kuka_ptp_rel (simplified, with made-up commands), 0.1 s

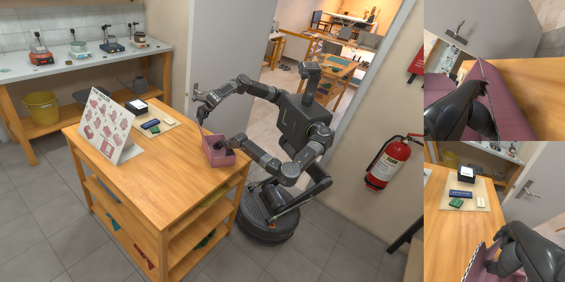R joints 115 5 -107 50 86 -105 136, 635 -126 1026, 20 12 -97, -5 -99 -14, 29, tips 12 17 124, 16 78 125, 6 44 74, -10 40 66, -22 39 59. L joints 79 30 -77 96 82 -55 -33, 511 0 863, 26 -2 -96, 0 100 -2, 96, tips 14 14 122, 21 -109 123, 4 -107 125, -12 -107 122, -28 -103 103. Torso joints 232. Base. Camera 1000 1014 1807, -30 -74 -60, -95 30 11

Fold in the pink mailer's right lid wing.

R: PTP_REL {A1 -0.24, A2 -1.78, A3 -0.67, A4 -1.52, A5 -0.59, A6 -1.74, A7 2.96}
R: GRIP(28.3)
R: SET_thumb({thumb_x 1.1, thumb_y -0.5, thumb_z -0.2})
L: GRIP(91.5)
L: SET_thumb({thumb_x 0.1, thumb_y -1.3, thumb_z 0.2})
